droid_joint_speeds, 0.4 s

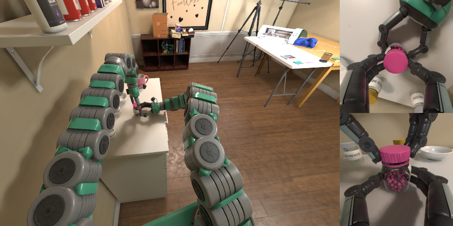R joints -5 23 18 17 64 28 -47, 763 -75 32, 24 95 -17, 97 -25 0, 52, tips 0 -34 145, 12 34 146, -12 34 146. L joints -16 23 -3 3 2 33 33, 763 -68 86, 0 0 -100, -98 -17 0, 41, tips 0 29 145, 12 -29 146, -12 -28 146. Camera 28 -28 677, 68 -25 -68, -34 -94 0

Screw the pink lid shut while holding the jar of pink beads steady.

[0.00, 0.00, 0.00, 0.00, 0.00, 0.00, 0.00, 0.71, 0.000, 0.000, 0.000, 0.000, 0.000, 0.000, 0.000, 0.000, 0.000, 0.39, 0.05, -0.25, -0.09, 0.11, 0.07, -1.91, 0.79, 0.000, 0.000, 0.000, 0.000, 0.000, 0.000, 0.000, 0.000, 0.000]
